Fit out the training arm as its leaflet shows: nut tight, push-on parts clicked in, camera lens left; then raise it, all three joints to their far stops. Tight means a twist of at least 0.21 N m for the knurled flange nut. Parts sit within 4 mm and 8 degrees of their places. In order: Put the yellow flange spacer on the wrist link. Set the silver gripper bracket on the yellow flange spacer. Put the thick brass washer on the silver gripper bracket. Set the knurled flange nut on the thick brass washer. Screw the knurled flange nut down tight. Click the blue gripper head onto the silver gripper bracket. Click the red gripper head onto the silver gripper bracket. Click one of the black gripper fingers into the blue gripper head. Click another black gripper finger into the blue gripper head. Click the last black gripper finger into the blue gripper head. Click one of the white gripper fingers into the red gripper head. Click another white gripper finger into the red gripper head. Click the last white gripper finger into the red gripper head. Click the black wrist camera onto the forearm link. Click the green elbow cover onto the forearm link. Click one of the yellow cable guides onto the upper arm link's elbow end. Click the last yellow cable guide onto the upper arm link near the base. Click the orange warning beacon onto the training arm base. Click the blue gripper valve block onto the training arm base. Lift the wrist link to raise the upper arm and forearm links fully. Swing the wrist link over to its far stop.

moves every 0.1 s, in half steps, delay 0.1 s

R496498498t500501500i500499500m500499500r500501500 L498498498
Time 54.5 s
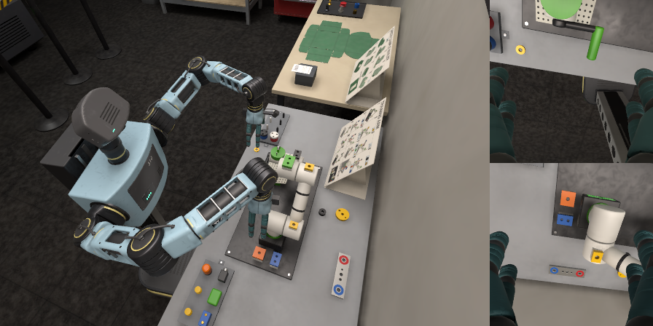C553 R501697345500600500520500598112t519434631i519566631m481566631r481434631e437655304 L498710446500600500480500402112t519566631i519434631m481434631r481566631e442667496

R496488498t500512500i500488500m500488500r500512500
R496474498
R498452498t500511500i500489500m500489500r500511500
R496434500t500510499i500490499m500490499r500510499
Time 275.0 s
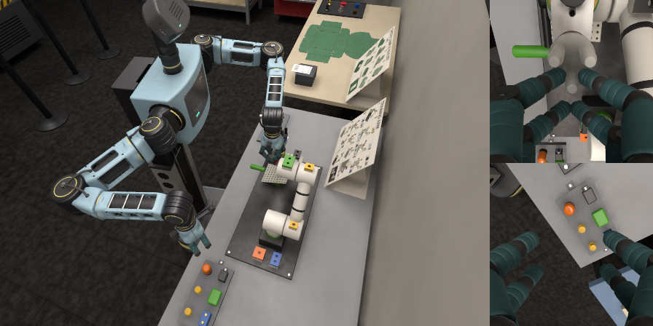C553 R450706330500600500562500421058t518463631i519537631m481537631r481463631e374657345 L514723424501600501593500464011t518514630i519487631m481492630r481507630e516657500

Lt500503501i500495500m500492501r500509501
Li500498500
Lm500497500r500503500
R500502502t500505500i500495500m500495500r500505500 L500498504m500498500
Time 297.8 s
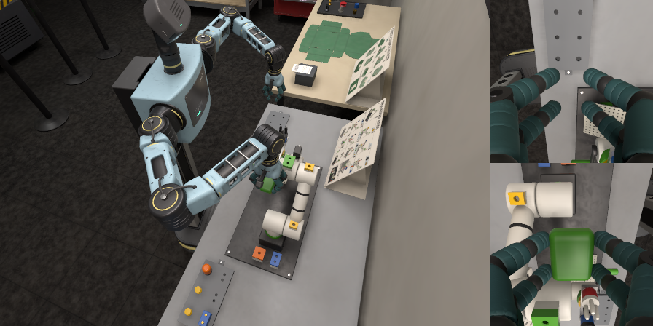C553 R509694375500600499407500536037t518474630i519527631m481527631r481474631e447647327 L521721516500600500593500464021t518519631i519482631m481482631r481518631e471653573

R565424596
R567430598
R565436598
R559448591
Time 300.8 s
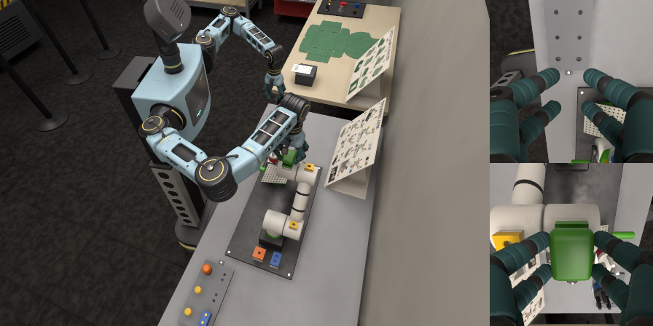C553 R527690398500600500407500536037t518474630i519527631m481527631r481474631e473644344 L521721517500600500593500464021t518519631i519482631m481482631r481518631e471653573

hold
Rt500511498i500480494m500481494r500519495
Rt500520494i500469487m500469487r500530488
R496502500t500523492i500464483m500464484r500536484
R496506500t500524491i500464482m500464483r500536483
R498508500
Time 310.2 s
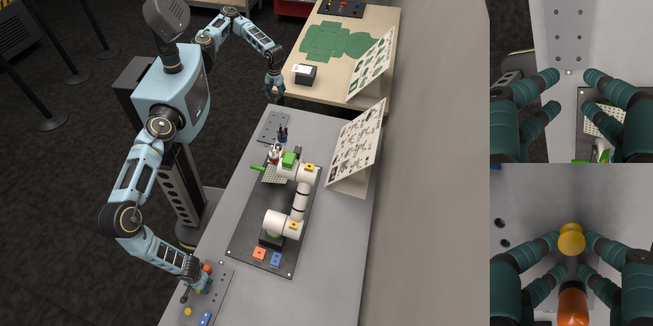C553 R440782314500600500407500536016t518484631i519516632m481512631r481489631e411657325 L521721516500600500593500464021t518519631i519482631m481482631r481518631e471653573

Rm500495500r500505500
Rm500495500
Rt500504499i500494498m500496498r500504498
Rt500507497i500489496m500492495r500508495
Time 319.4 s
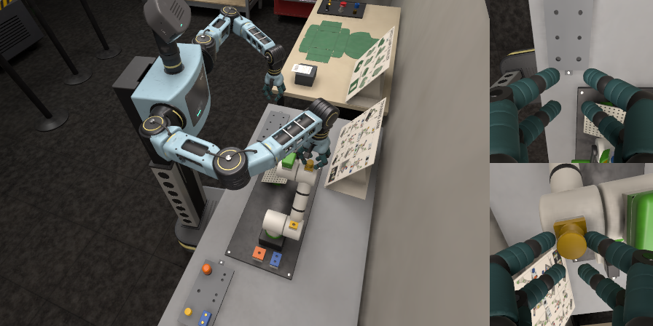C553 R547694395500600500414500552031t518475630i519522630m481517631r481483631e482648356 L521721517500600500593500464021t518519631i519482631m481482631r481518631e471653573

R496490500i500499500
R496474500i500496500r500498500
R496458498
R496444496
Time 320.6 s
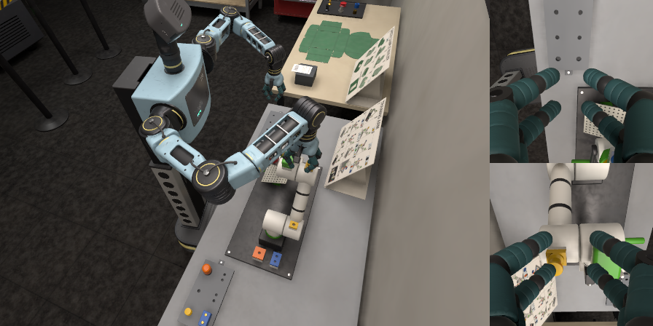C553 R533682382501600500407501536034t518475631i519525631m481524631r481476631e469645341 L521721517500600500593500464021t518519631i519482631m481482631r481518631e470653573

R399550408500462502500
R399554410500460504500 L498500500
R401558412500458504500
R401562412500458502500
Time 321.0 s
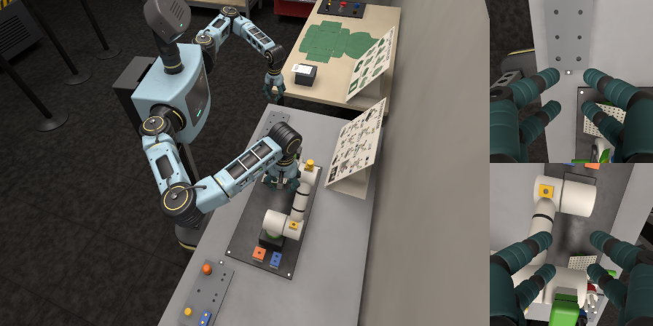C553 R516690366501600501401501515034t518475631i519525631m481524631r481476631e450650329 L521721516500600500593500464021t518519631i519482631m481482631r481518631e470653573

R401566414500458502500
R403568416500458502500
R404570418498456502500
R406572421500456502500
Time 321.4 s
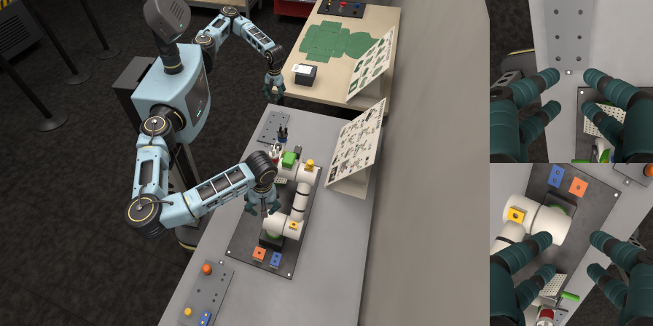C553 R500701352501600501400501490034t518475631i519525631m481524631r481476631e429652324 L521721516500600500593500464021t518519631i519482631m481482631r481518631e471653573

R406574423500456500500
R406576423500456500500
R406578425498456500500
R408578425498456500500e417486523
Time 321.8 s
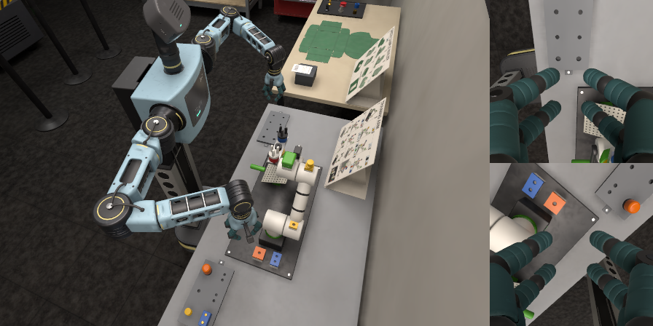C553 R485714338500600501406501465033t518475631i519525631m481524631r481476631e410651325 L521721516500600500593500464021t518519631i519482631m481482631r481518631e471653573

R408580427498458500500e433490524
R408580429500458500500e439490525
R408582429500458500500
R408582429498458500500
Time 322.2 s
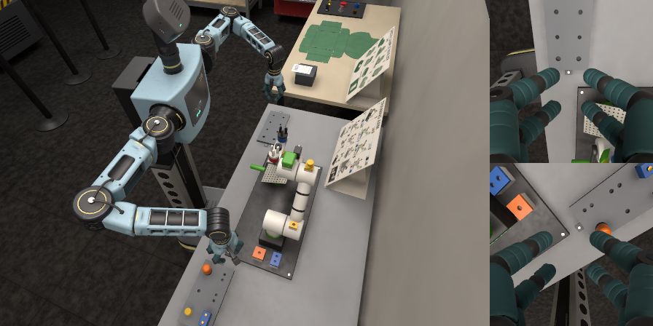C553 R470727326500600501418500443033t518475631i519525631m481524631r481476631e397649329 L521721516500600500593500464021t518519631i519482631m481482631r481518631e471653573

R408582429498458500500
R408582431498460500500
R406580431498462500500
R404578430498462500500e496504502
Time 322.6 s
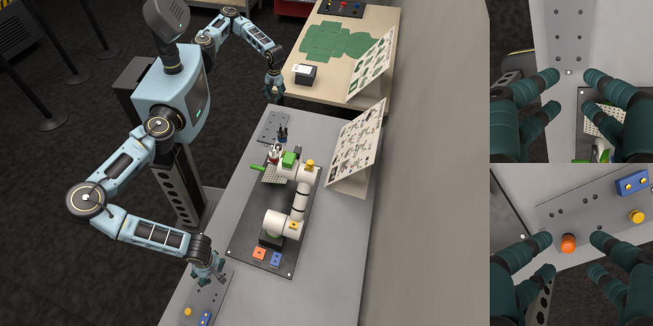C553 R455742314500600501434501425033t518475631i519525631m481524631r481476631e392647331 L521721516500600500593500464021t518519631i519482631m481482631r481518631e471653573

R404576428498462500500e498510500
R402574428498464500500e504516496
R406566431498468500500
R415556437498472500500
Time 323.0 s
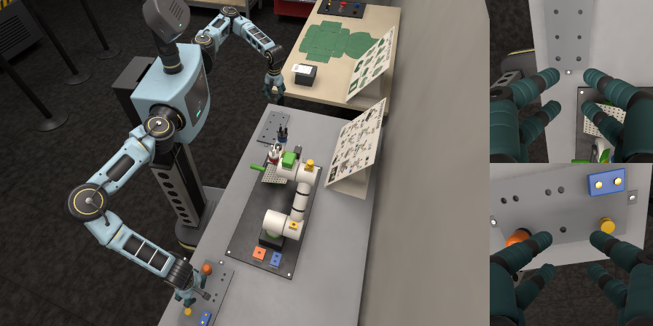C553 R439755302500600501452501413033t518475631i519525631m481524631r481476631e392648332 L521721516500600500593500464021t518519631i519482631m481482631r481518631e471653573

R435540452498480500500
R462522472498488500500
hold
hold
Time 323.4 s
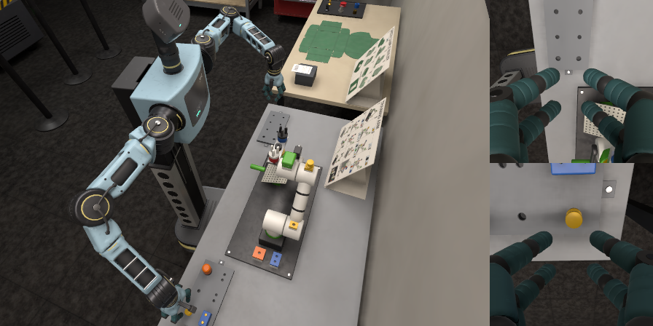C553 R427763293500600501463501407033t518475631i519525631m481524631r481476631e394650330 L521721516500600500593500464021t518519631i519482631m481482631r481518631e471653573

hold
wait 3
R500498502
R500498504
hold
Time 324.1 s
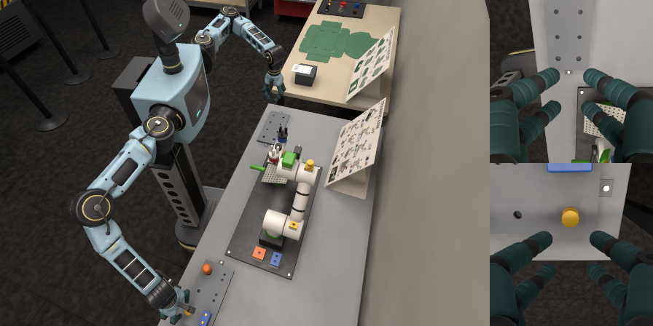C553 R427763293500600500464500407033t518475631i519525631m481524631r481476631e394650330 L521721516500600500593500464021t518519631i519482631m481482631r481518631e471653573

hold
hold
R500528502
R500556502
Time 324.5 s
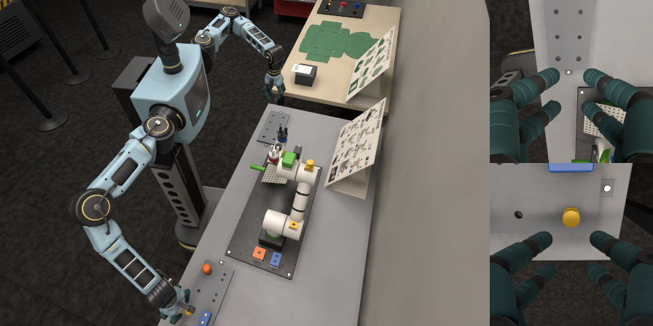C553 R427763293500600500464500407033t518475631i519525631m481524631r481476631e394650330 L521721516500600500593500464021t518519631i519482631m481482631r481518631e471653573

R500580502e578528470
R500584500e590534471
R498572500e581532479
R498552500
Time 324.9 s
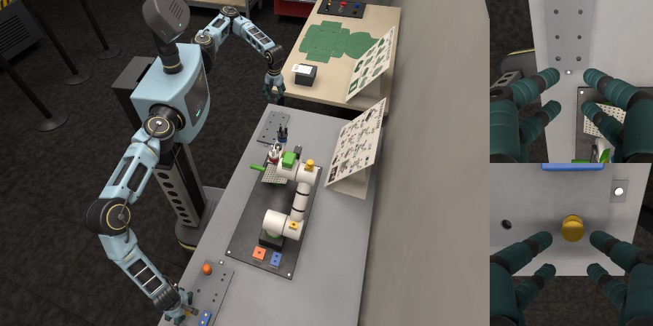C553 R427776293500600501464501407033t518475631i519525631m481524631r481476631e405654326 L521721516500600500593500464021t518519631i519482631m481482631r481518631e471653573

R498530500
hold
hold
Rt500506500i500495500m500495500r500505500
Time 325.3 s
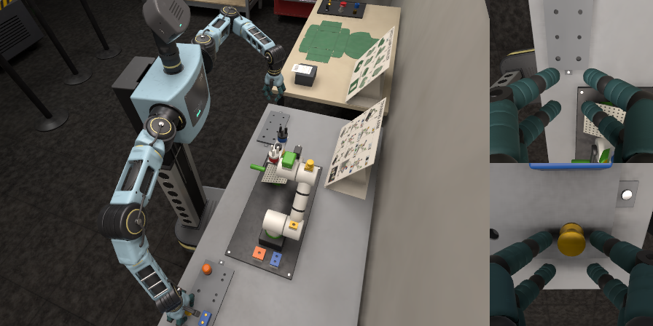C553 R427782293500600500464500407033t518475631i519525631m481524631r481476631e412658325 L521721516500600500593500464021t518519631i519482631m481482631r481518631e471653573

hold
Rt500506500i500495500m500495500r500505500
Rt500506500i500495500m500495500r500505500
Rt500506500i500495500m500495500r500505500
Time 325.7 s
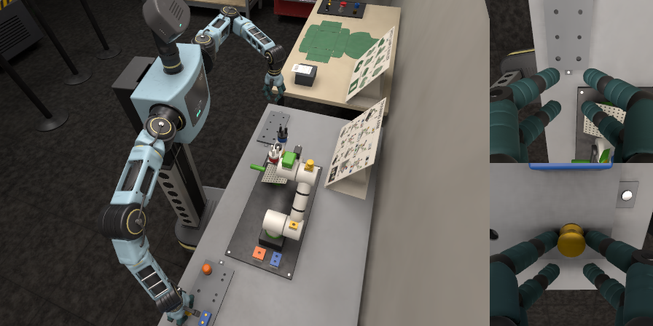C553 R427782293500600500464500407024t518481631i519520631m481520631r481480631e413659325 L521721516500600500593500464021t518519631i519482631m481482631r481518631e471653573

Rt500506500i500495500m500495500r500505500
Rt500506500i500495500m500495500r500505500
Rt500501500i500499500m500495500r500505500
Rm500495500r500505500
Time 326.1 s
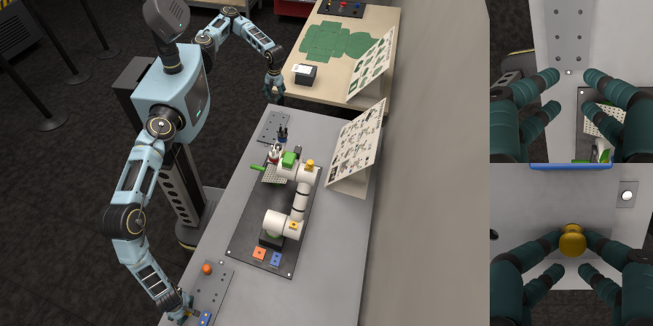C553 R427782293500600500464500407014t518486632i519517631m481515631r481485631e413659325 L521721516500600500593500464021t518519631i519482631m481482631r481518631e471653573

Ri500500499m500495500r500505500
Rm500495500r500505500
Rm500495500r500505500
Rm500495500r500505500
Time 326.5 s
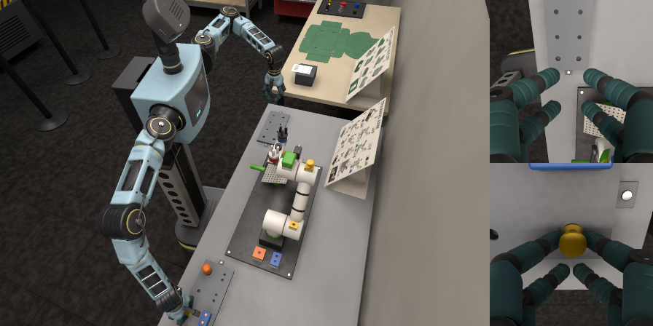C553 R427782293500600500464500407015t518486632i519517631m481508631r481491631e413659325 L521721516500600500593500464021t518519631i519482631m481482631r481518631e471653573

Rt500504498i500495498m500497498r500503498
Rt500507497i500490497m500492496r500507496
Rt500510496i500486495m500488493r500511493
hold
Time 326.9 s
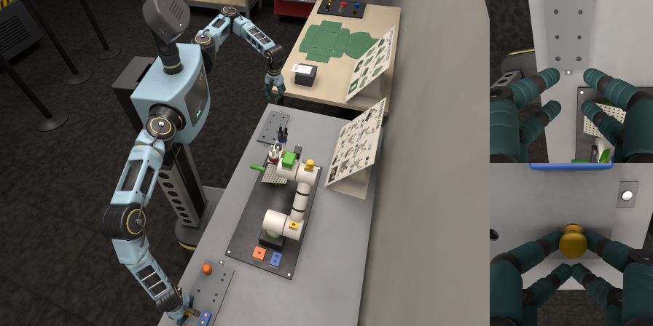C553 R427782293500600500464500407013t518487631i519516631m481506631r481494630e413659325 L521721516500600500593500464021t518519631i519482631m481482631r481518631e471653573

hold
R498484502
R498468502
R500446504500496498500e452464507
R504428506500488498500e443454513 Le502496500
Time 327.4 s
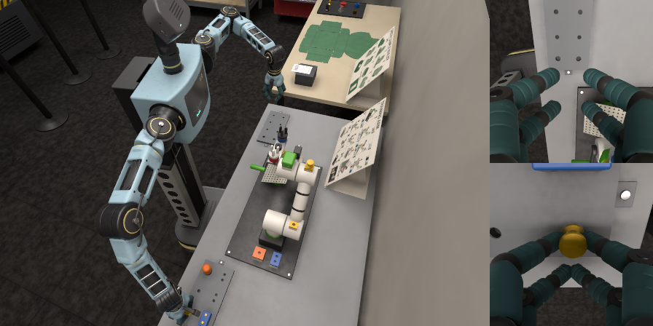C553 R427780293500600500464500407011t518488631i519515630m481505630r481494630e410657325 L521721516500600500593500464021t518519631i519482631m481482631r481518631e471653573

R521410513500478498500
R539398522500470500500
R562398534500462500500
R580406545500458500500
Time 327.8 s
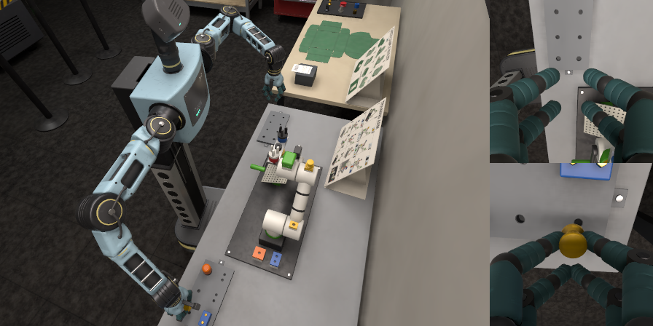C553 R429769294500600500472500404011t518488631i519515630m481505630r481494630e400649328 L521721516500600500593500464021t518519631i519482631m481482631r481518631e471653572

R595422553500456500500
R603434560500454500500
R607446562500452500500
R609454564502452500500
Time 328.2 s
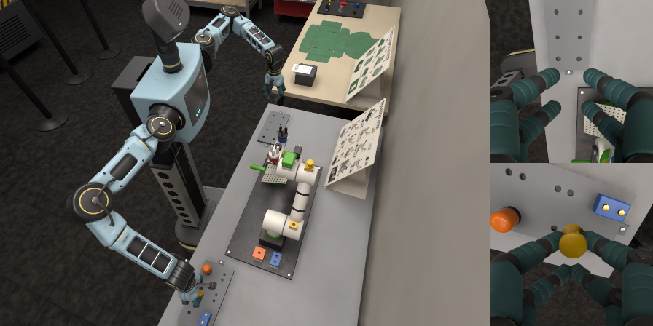C553 R445752303500600500498500400011t518488631i519515630m481505630r481494630e397644330 L521721516500600500593500464021t518519631i519482631m481482631r481518631e471653572

R607458562502452500500
R607460562502452500500
R605462562500452498500
R605464562500452498500
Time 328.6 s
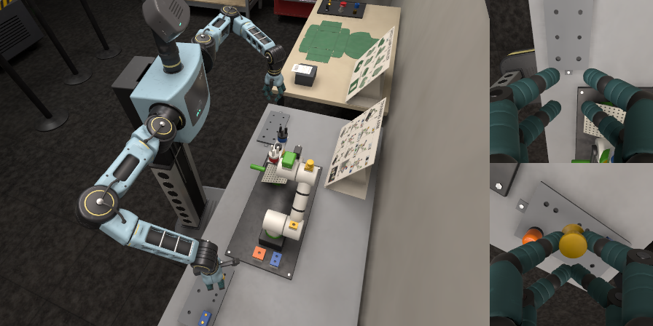C553 R463745313500600500526500403011t518488631i519515630m481505630r481494630e402646327 L521721516500600500593500464021t518519631i519482631m481482631r481518631e471653572

R603464562500454498500
R605462562502454500500
R605460562502454500500
R605460562500452500500
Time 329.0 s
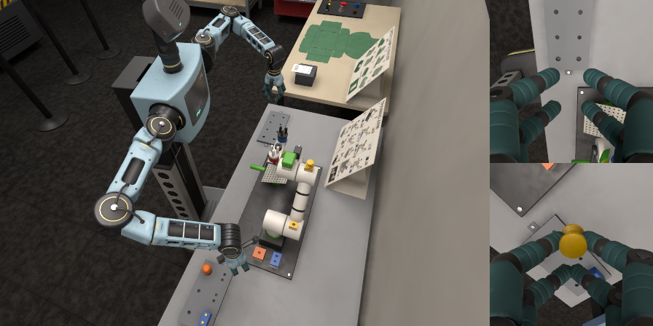C553 R481739323500600500551500414011t518488631i519515630m481505630r481494630e411651325 L521721516500600500593500464021t518519631i519482631m481482631r481518631e471653573

R607458562500452498500
R607456562500454498500
R609452562500454498500
R609450564500456500500
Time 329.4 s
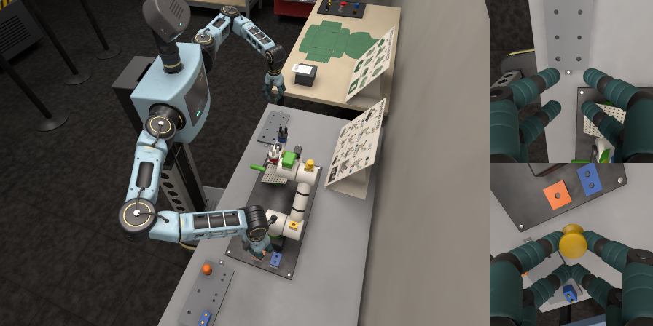C553 R499732333500600500573500432011t518488631i519515630m481505630r481494630e425657324 L521721516500600500593500464021t518519631i519482631m481482631r481518631e471653573

R609450564500456500500
R607450562500460498500
R593454555500466498500e594500529
R575460546500474498500e579496528
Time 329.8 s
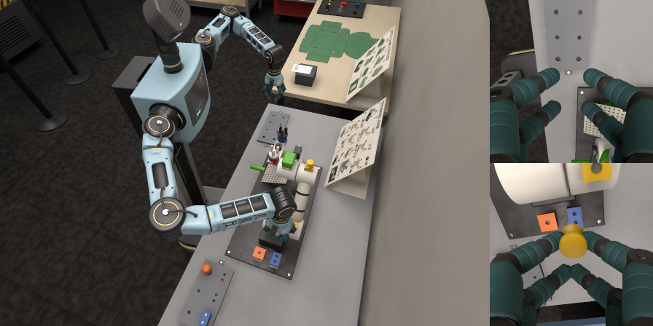C553 R518724343499600501588501452011t518488631i519515630m481505630r481494630e443661327 L521721516500600500593500464021t518519631i519482631m481482631r481518631e471653573

R546472529500482498500
R523486515
hold
hold
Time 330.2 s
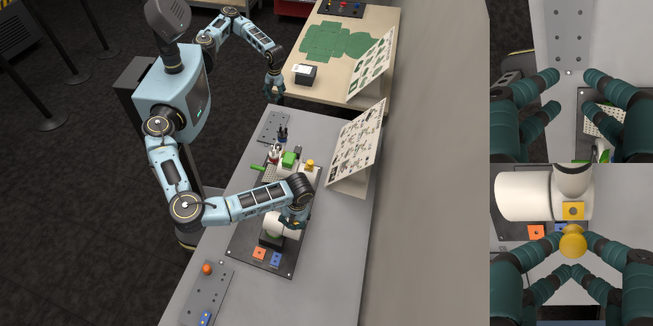C553 R528719349500600501593501464011t518488631i519515630m481505630r481494630e453660331 L521721517500600500593500464021t518519631i519482631m481482631r481518631e471653573

hold
hold
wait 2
R496498498
hold
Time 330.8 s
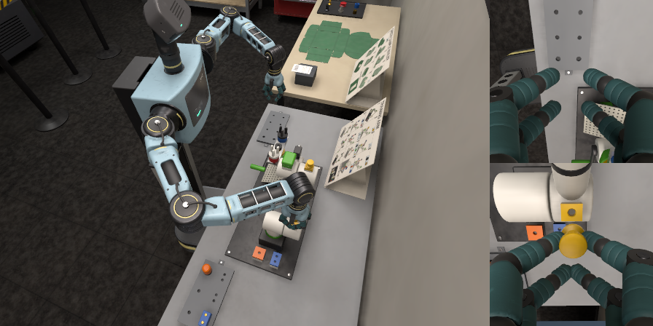C553 R528719350500600501593500464011t518488631i519515630m481505630r481494630e453660331 L521721516500600500593500464021t518519631i519482631m481482631r481518631e471653573

hold
hold
hold
R500518506
R501536512
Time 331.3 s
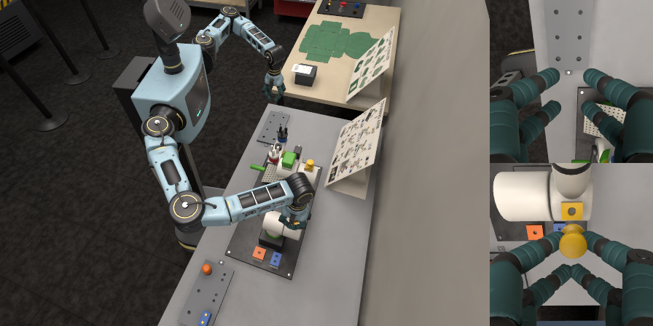C553 R528719349500600501593500464011t518488631i519515630m481505630r481494630e453660330 L521721516500600500593500464021t518519631i519482631m481482631r481518631e471653573

R501552514
R501556512498500500500
R498548506
R498536504
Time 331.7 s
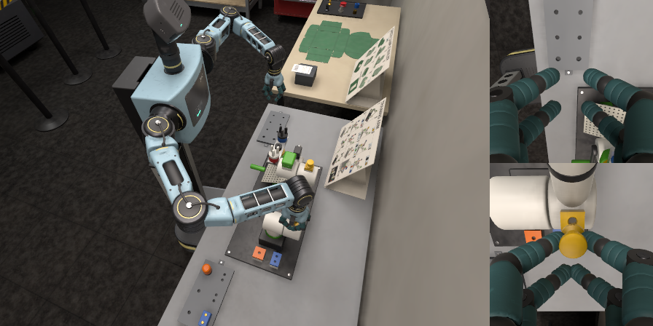C553 R529726351500600501593500464011t518488631i519515630m481505630r481494630e455663332 L521721516500600500593500464021t518519631i519482631m481482631r481518631e471653573

R496520502
hold
hold
hold
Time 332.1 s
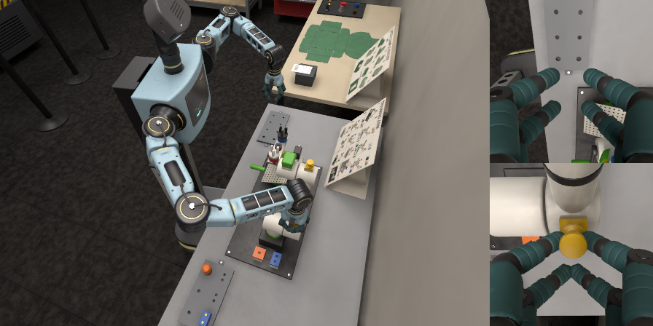C553 R528731351500600500593500464011t518488631i519515630m481505630r481494630e455665332 L521721516500600500593500464021t518519631i519482631m481482631r481518631e471653573

hold
Rt500514494i500478490m500481489r500519490
R500500500502500500500t500521489i500467481m500471480r500529481
R500502498t500523487i500465478m500469477r500531478
R500506500
R498510500
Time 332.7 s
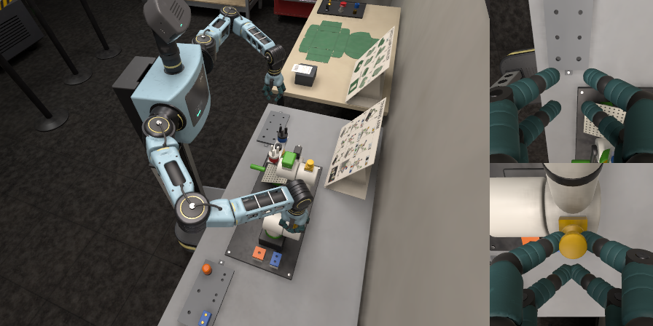C553 R529731351500600501593500464009t518489630i519514630m481505630r481495629e455665332 L521721516500600500593500464021t518519631i519482631m481482631r481518631e471653573

R498512500t500522488
R498512500
R498512500
R498512500
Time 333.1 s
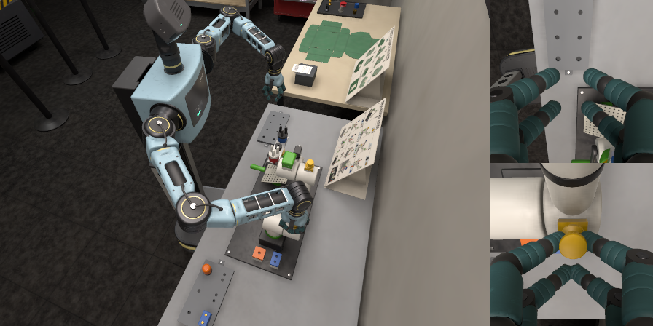C553 R529733351500600501593501464009t518489630i519514630m481505630r481495629e455665332 L521721516500600500593500464021t518519631i519482631m481482631r481518631e471653573

R498512500
R496512500
R498516498
R498518498
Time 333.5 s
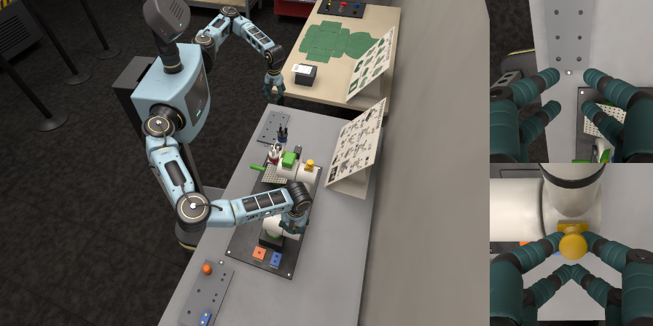C553 R529734352501600501593500464009t518489630i519514630m481505630r481495629e455666333 L521721517500600500593500464021t518519631i519482631m481482631r481518631e471653573

hold
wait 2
R496510498t500512495i500482491m500483490r500517490
R496506498t500501500i500501500m500499500r500499500
R496504498t500498500i500502500m500502500r500498500
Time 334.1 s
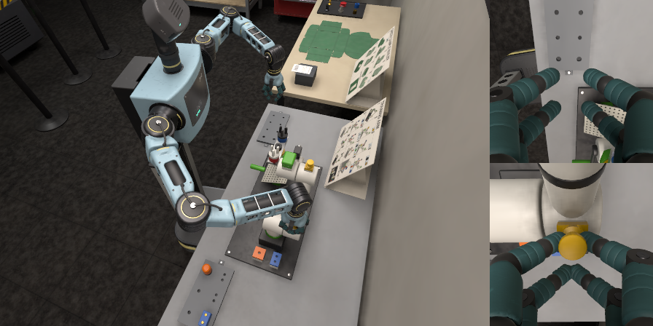C553 R529735352501600502593500464009t518489630i519514630m481505630r481495629e455666333 L521721517500600500593500464021t518519631i519482631m481482631r481518631e471653573

R498504498t500496500i500504500m500504500r500496500
Rt500489500i500510500m500515500r500487500
Rt500485501i500514501m500516501r500485501
Rt500484501i500514501m500514501r500486501
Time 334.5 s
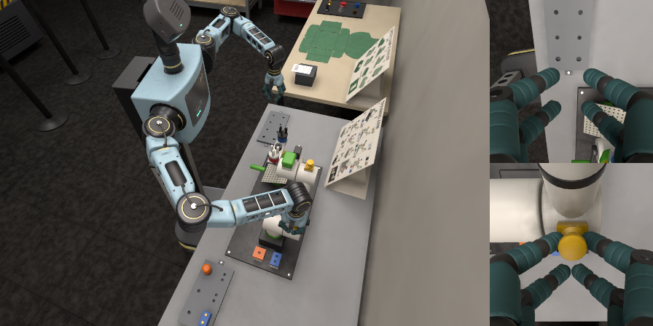C553 R529735352500600501593500464017t518485630i519518630m481510630r481490630e455666333 L521721517500600500593500464021t518519631i519482631m481482631r481518631e471653573

Rt500495501i500504501m500508500
R496490500t500501501i500497501m500504500
R496476500t500504500
R498462500t500501500i500499500
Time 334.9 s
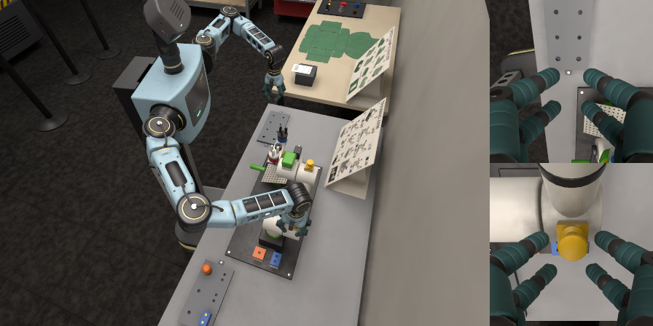C553 R529735351500600501593500464039t518473631i519528631m481523631r481477631e455666333 L521721516500600500593500464021t518519631i519482631m481482631r481518631e471653573

R496452500t500505498i500493498m500493498r500508498
R484446497500504500500t500501500i500499500m500501500r500500501
R464440492500512500500m500501500r500499500
R435436486500524500500r500496501
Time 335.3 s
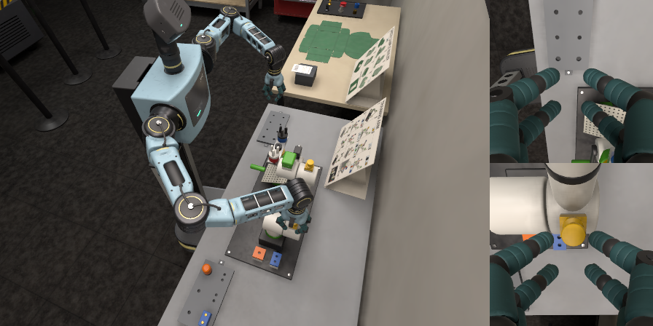C553 R528728351500600501593500463030t518477630i519523630m481521630r481480630e454664331 L521721516500600500593500464021t518519631i519482631m481482631r481518631e471653573

R405430479500540500500
R381430471500554500500
R366436466502564502500
R358446466502570502500
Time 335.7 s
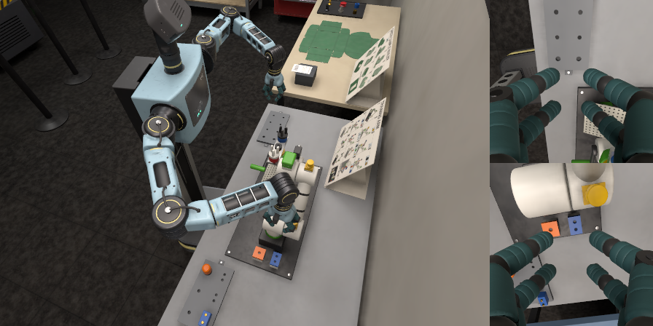C553 R515717348502600500584499446032t518476631i519524631m481524631r481476631e441659326 L521721516500600500593500464021t518519631i519482631m481482631r481518631e470653573

R354456466502574502500
R352468464502576502500
R350478463500578504500
R350494463502580504500e351462542
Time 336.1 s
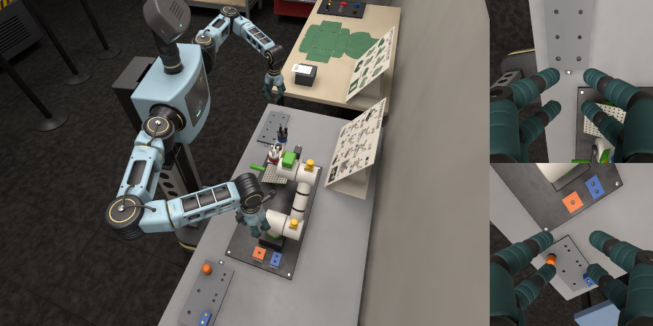C553 R492709342502600500555499417032t518476631i519524631m481524631r481476631e416651324 L521721516500600500593500464021t518519631i519482631m481482631r481518631e471653573

R350510463502580504500
R356530464502580502500
R362550464502582502500
R376574467500580502500
